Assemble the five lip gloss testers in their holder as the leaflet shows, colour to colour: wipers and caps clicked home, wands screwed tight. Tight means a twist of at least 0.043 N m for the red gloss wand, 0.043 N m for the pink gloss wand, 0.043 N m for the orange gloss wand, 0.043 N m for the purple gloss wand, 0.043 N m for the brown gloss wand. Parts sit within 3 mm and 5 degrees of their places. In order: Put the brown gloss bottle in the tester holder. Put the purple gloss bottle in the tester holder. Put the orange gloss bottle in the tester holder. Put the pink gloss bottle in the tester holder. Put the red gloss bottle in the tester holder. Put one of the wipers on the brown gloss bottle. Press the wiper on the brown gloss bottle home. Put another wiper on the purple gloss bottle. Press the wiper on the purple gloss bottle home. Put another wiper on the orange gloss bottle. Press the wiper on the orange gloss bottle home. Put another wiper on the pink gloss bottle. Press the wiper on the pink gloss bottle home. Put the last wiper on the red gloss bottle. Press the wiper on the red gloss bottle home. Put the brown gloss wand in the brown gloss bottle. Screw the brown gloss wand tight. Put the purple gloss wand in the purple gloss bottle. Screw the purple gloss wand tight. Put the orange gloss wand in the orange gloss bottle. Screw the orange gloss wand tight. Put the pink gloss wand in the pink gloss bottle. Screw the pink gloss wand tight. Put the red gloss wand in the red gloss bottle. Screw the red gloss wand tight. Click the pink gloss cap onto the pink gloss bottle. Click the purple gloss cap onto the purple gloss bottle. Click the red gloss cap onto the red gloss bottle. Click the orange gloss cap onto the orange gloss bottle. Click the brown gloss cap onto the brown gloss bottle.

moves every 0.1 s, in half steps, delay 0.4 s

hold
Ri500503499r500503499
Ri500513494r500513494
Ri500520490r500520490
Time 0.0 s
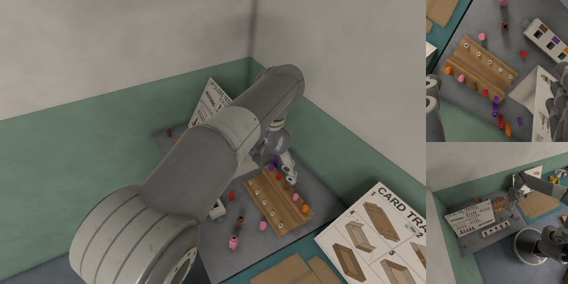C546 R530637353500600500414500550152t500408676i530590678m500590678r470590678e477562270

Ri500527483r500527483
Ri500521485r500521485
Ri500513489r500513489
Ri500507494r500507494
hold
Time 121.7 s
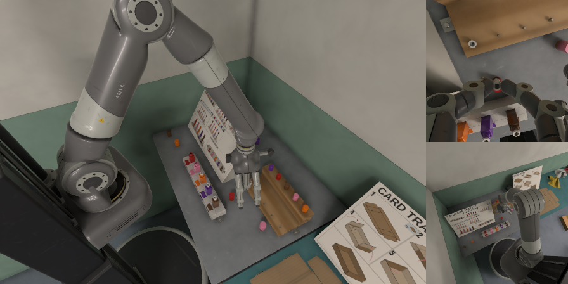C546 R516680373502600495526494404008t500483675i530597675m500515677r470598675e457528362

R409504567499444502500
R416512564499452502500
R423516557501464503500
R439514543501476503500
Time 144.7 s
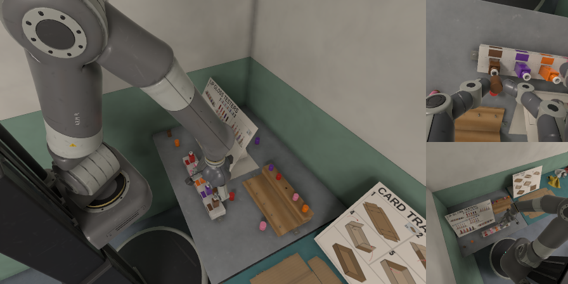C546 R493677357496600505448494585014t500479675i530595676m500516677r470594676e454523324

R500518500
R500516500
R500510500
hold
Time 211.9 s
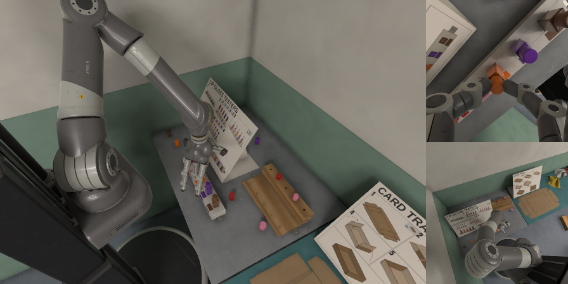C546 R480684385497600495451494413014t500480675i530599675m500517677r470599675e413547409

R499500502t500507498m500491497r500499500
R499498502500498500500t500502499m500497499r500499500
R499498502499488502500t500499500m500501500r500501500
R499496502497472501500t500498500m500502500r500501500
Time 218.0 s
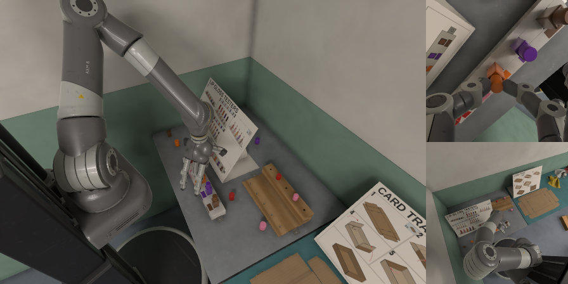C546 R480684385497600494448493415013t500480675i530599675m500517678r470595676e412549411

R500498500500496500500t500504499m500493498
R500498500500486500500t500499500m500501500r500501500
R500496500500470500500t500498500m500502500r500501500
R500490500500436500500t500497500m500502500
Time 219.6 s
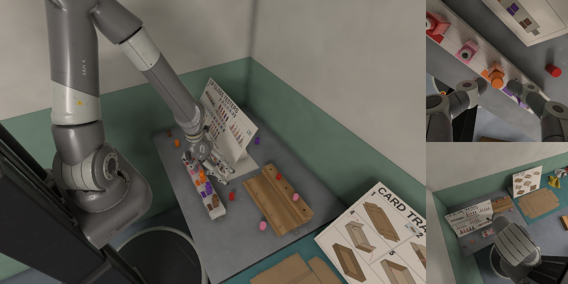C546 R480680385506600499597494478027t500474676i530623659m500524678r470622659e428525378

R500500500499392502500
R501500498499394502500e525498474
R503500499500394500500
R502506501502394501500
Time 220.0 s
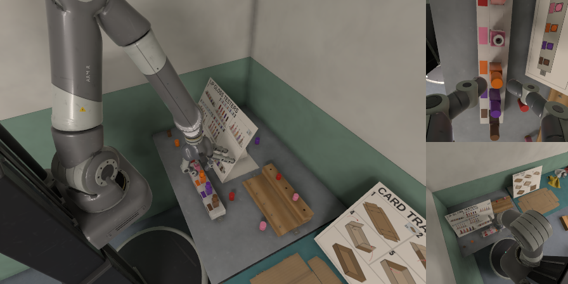C546 R480680385506600504580493560027t500474676i530624657m500524678r470625657e437522368

R501510498502394501500
R501512498500400500500t500502499i500499501m500496499
R502512501500414500500t500505498i500496504m500492497r500498502
R501508503500440500500t500505500i500500499m500495500r500500499
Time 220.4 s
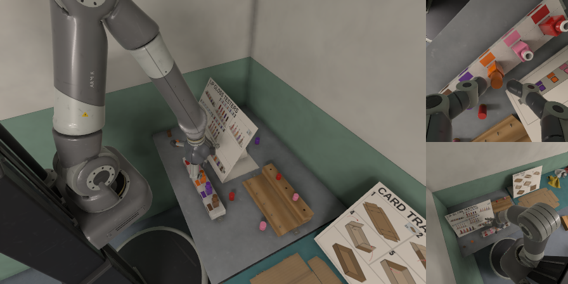C546 R480681385501600506510494599027t500474676i530625657m500524678r470624657e443522362

R500504500500474500500i500501499m500497501
Rt500503501m500498501
Rt500499500m500499500
Rt500503499i500498502m500493498r500504497
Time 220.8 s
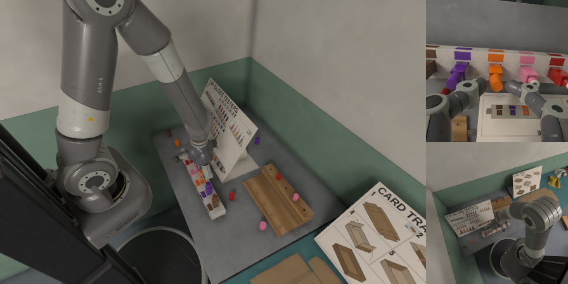C546 R480683385496600505443494582020t500476675i530623659m500519677r470624658e450524360

R500500500500500500500t500508496i500493506m500486494r500501500
Rt500513495i500493506m500481492r500496503
Ri500492506r500491507
R500500500500516500500i500492506r500491506
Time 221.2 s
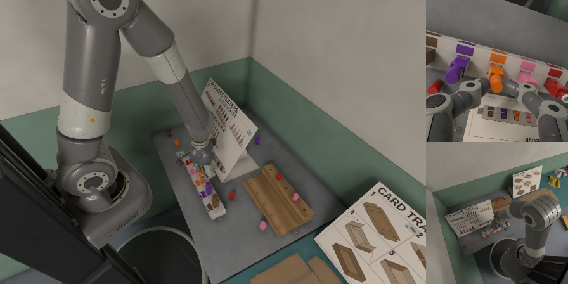C546 R480683385496600505438494578017t500478676i530625657m500518678r470620661e450524360

R500502500500546500500t500512496i500492506r500495503
R498502499500576500500i500492505r500499501
R498502499500596500500i500492505e479498524
R498502499500608500500i500492505r500503498
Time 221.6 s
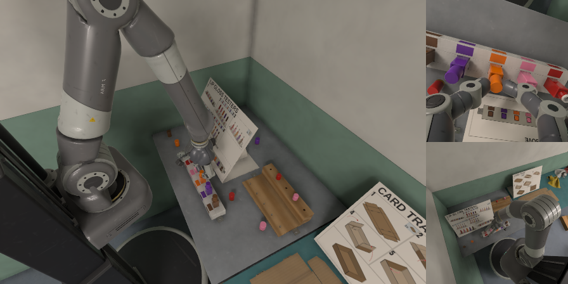C546 R480683385496600505439494579013t500480675i530616664m500516677r470612667e450524360

R497502501500610500500i500492505
R497500501500610500500
R500500500500610500500
R499502502500610500500
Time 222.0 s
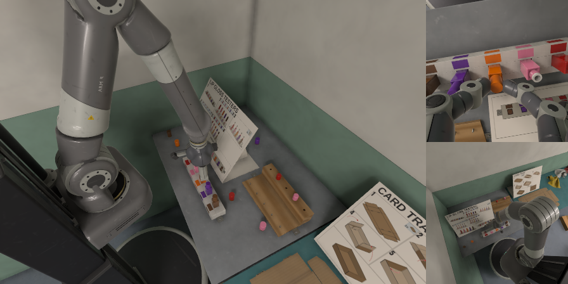C546 R480684385500600506496494600013t500480675i530606671m500516677r470607671e445523364

R499502502500610500500e461510551
R499502502500610500500
R499502502500610500500
R499502502500610500500
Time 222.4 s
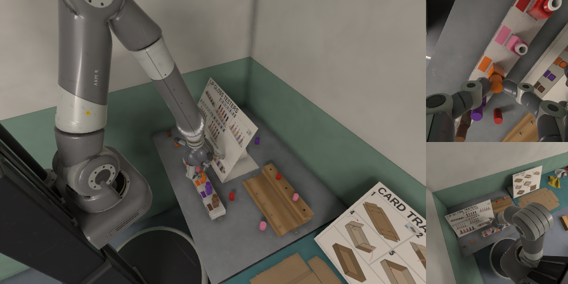C546 R480684385505600504573494568013t500480675i530600675m500516677r470605672e439524371

R499502502498610499500
R499502502498610499500
R502502501500610500500e451542568
R502502501500610500500
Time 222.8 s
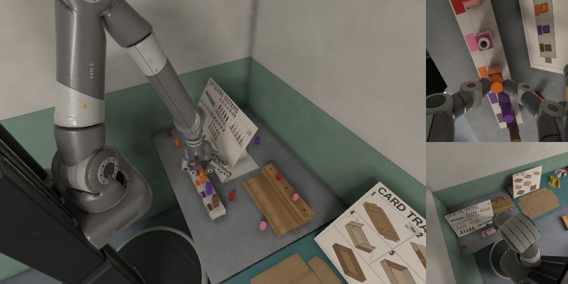C546 R480684385506600500599494490013t500480675i530600675m500516677r470605672e429527383

R500502500500610500500
R500500500500610500500
R502500501500610500500
R502502501500600500500
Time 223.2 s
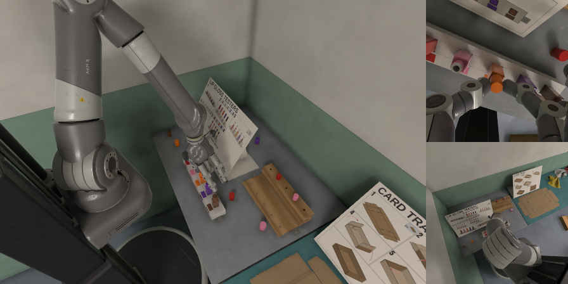C546 R480684385504600495558494418013t500480675i530599675m500516677r470605672e418536398

R501502498500584500500
R501500498500558500500
R501500498500526500500
hold
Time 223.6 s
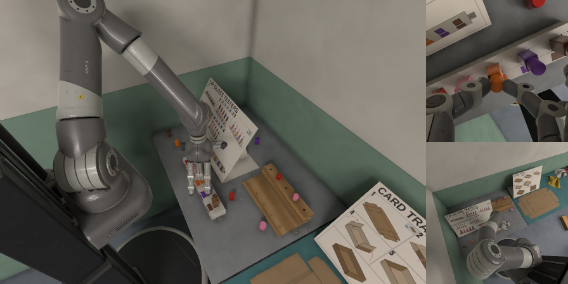C546 R480684385498600494469494405013t500480675i530599675m500517677r470605672e412547409

hold
R501502498500500500500
hold
hold
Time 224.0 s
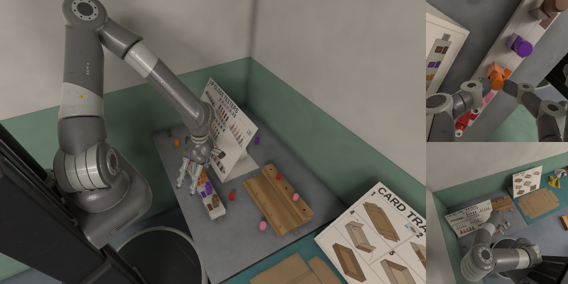C546 R480684385497600495445494417013t500481675i530599675m500516677r470605672e410551412

R501500498t500506498m500491497r500501499
Rt500501500m500499500r500501500
R501500498t500498500m500501500r500501500
Rt500497500m500502500
Rt500496500m500503500
R500500500t500495500i500507496m500506500r500505496
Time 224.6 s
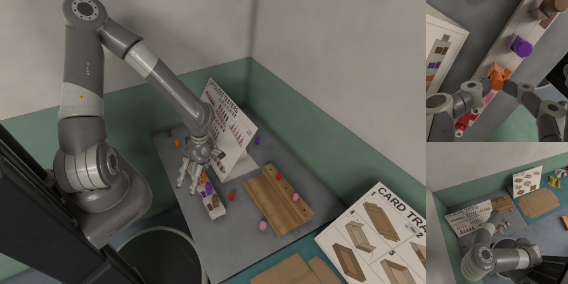C546 R480684385497600495445494417014t500480675i530599675m500517678r470604673e410551412

Ri500514491r500512491
Ri500519487r500510493
Rt500498500r500516487
Ri500511491m500501500r500513490
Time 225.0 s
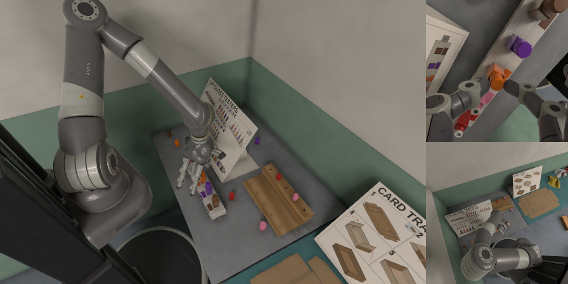C546 R480684385497600495445494417021t500476675i530601674m500521678r470605672e410551412

R500498500i500507494m500501500r500509493
R500492500
R500484500t500499500r500505495
R500476500
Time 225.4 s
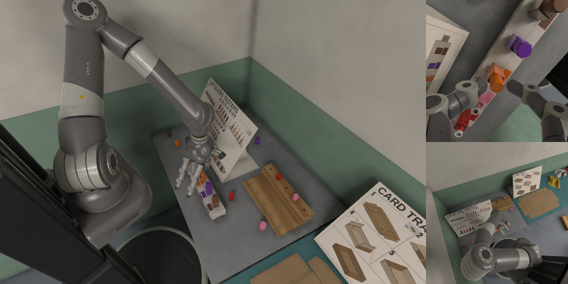C546 R480684385497600495445494417028t500473675i530619661m500524678r470616664e410551412

R504468498500494500500i500501499r500504496
R512460496500478500500r500503497
R527458492499460502500r500503497
R552460484499444502500
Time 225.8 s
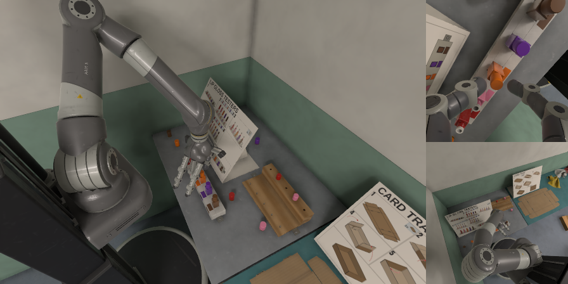C546 R480680385497600495445494416029t500473675i530624658m500525678r470620661e409549410

R573468477500432500500r500503497
R587478472500426500500r500506495
R595488470500424500500
R598496470500426500500r500505496
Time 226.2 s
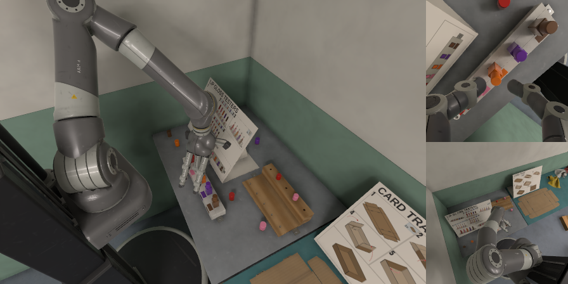C546 R486672383498600494471494404029t500472675i530624657m500525678r470619662e412541403

R599500468500426500500r500503497
R599504471501426498500
R599508471501426498500
R598512470499426497500
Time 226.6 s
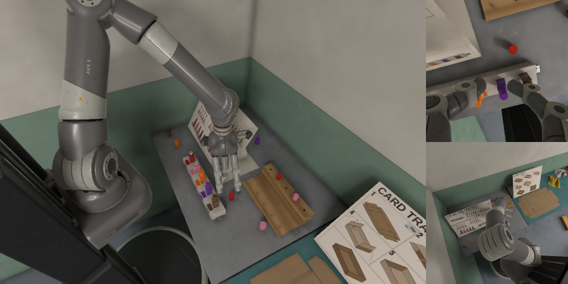C546 R507669377501600494528494404029t500472675i530625657m500525678r470623658e432535394

R598516470499426497500
R597518471501426498500e582524464
R597520471501426498500
R597522474501426498500
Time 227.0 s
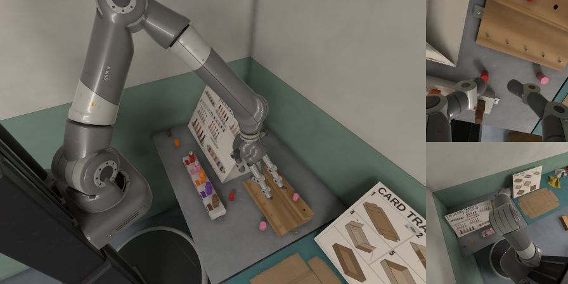C546 R529670371504600495576494436029t500472675i530625657m500525678r470625657e452537386

R593524473501430498500
R586526473501436498500
R573524477501444498500
R554518484501460498500
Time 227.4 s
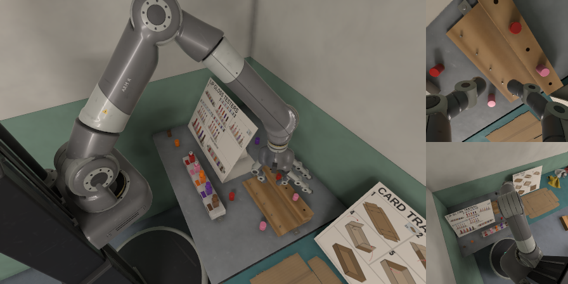C546 R551674365506600499599494488029t500472675i530625657m500525678r470625657e471543378

R534512489501476498500
hold
R502502501
R499500502
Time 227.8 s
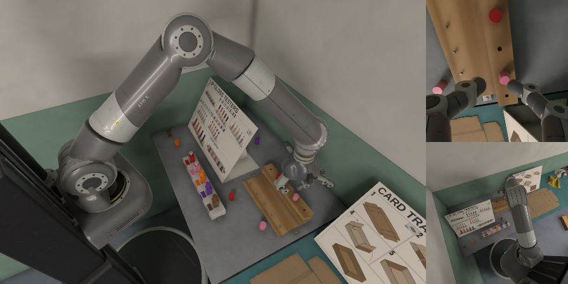C546 R567679360506600501595494529029t500472675i530625657m500525678r470625657e484551369

hold
R500506500500500500500
R499518502
R501530503m500499500
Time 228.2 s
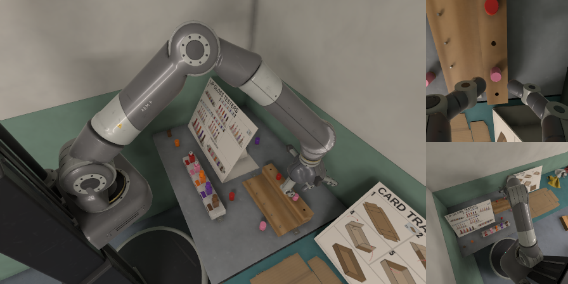C546 R569680359506600502594494533029t500472675i530625657m500525678r470625657e486552367

R501538503t500503500i500498502m500495499r500498502
R499536502t500504500i500501500m500496500r500500501
R498520499500496500500m500496500
R500504500t500504501m500497501
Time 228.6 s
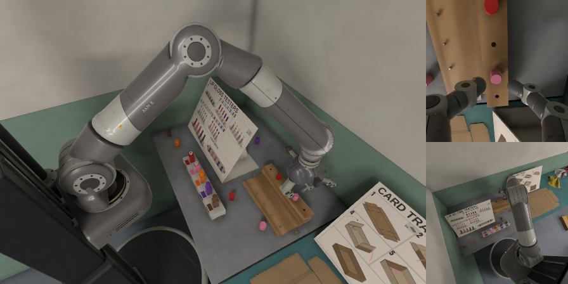C546 R569683359506600502594494533029t500472675i530625657m500525678r470625657e487554368

R500498500501500498500t500504501m500496501
R500500500500504500500t500504500i500501499m500496500r500501499
Rt500505500m500494500
Rt500502499i500501499m500497499
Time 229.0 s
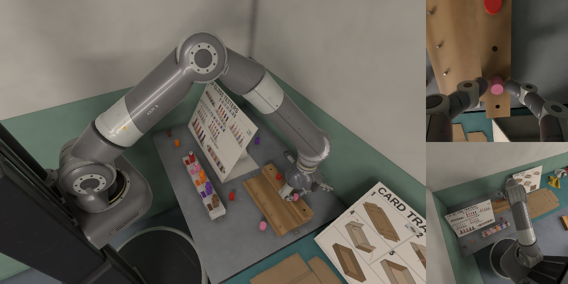C546 R569688359506600502593494535021t500476676i530624658m500520678r470624658e489557368

Rt500505498i500499500m500492497r500499500
Rt500509496i500495504m500486494r500495504
R500496500t500510496i500492506m500485493r500492506
R500488500i500493505m500485494r500493505
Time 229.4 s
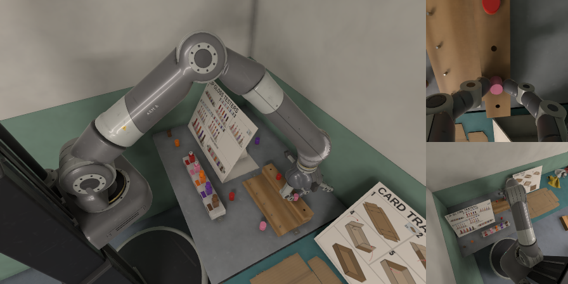C546 R569688359506600502594494533016t500479676i530623659m500518679r470623659e489557368

R500478500i500496503r500496503
R500466500i500499501r500499500
R499456502r500501499
R499448502
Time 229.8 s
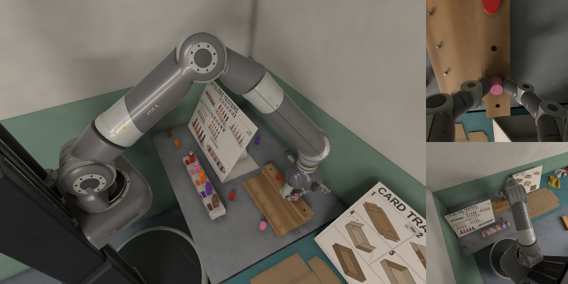C546 R569687359506600502594494533013t500480675i530610669m500517678r470610669e488556368

R500442500
R500440500
R494438498500494500500e475472498
R482442498500478500500
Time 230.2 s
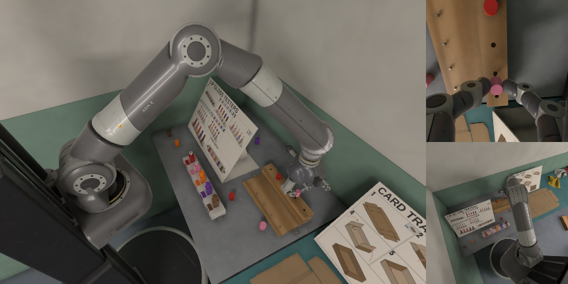C546 R569678360506600502594494533013t500480675i530609670m500517678r470604673e485551367

R462446496500462500500
R435450492499448502500
R411458496499440502500
R401468500499438502500
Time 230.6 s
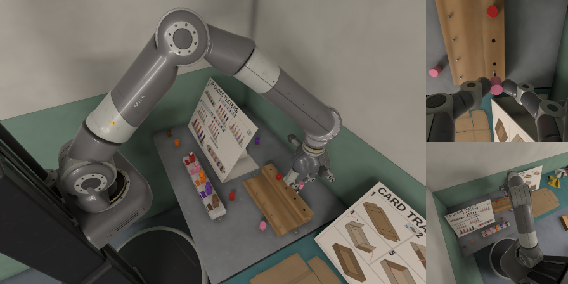C546 R567665359506600503591493540013t500480675i530609670m500517678r470604673e479544366

R397476503501436503500
R395482506501432503500
R395488513499432502500
R396492522499430502500
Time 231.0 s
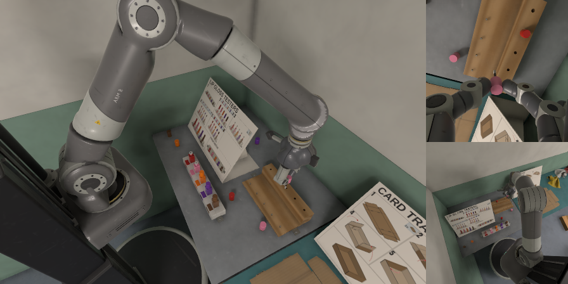C546 R550655358505600504566493575013t500480675i530609670m500517678r470604673e464531357

R399498528499430502500
R404502534499428502500
R408506544498428503500
R411510553498428503500
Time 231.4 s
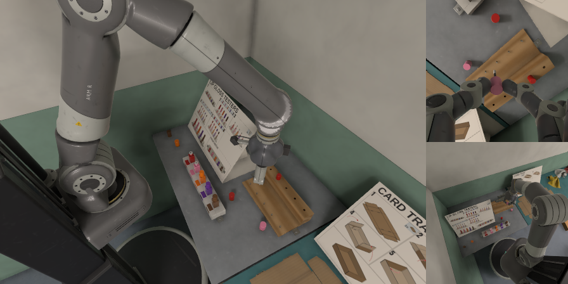C546 R526652361503600506519493598013t500480675i530609670m500517678r470604673e448521349

R415514561501428503500
R419518566501430503500
R424524569500434500500
R427530576500438500500
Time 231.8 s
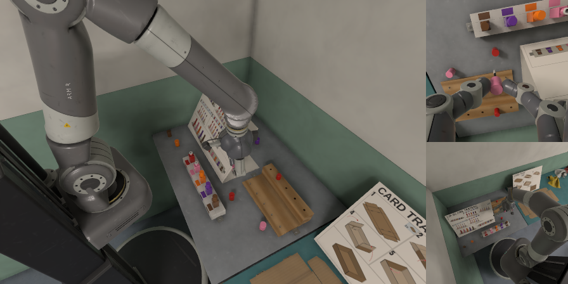C546 R506653370499600505464495593013t500480675i530609670m500517678r470604673e437517346

R429532577502444501500
R431534569501454503500
R440530556502466501500
R453524541502480501500
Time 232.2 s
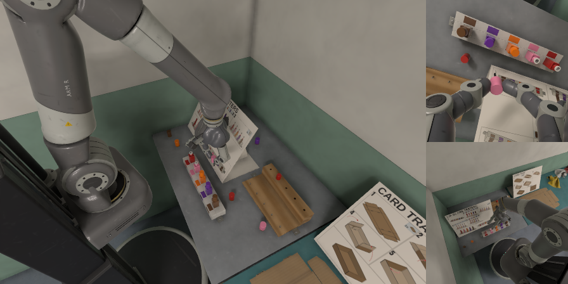C546 R488659385496600504423495563013t500480675i530609670m500517678r470604673e434517348

R469516525502488501500
hold
R499500502
hold
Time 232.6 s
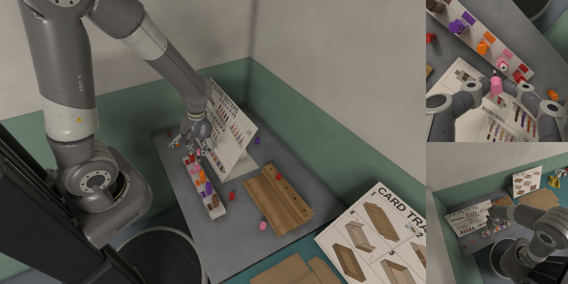C546 R475665397495600502409495540013t500480675i530609670m500517678r470604673e435518354

R500500500
R500504500
R499512497502500501500
R498524496
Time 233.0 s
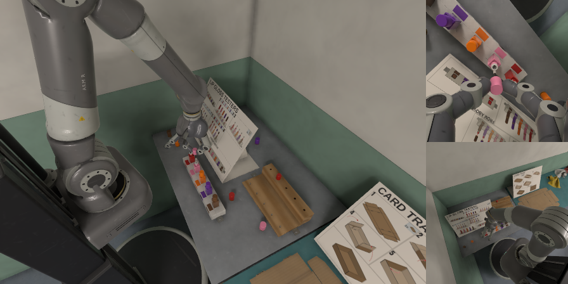C546 R473666399495600503408494538013t500480675i530609670m500517678r470604673e435518354

R499542497
R500554500
R500548500
R498538499
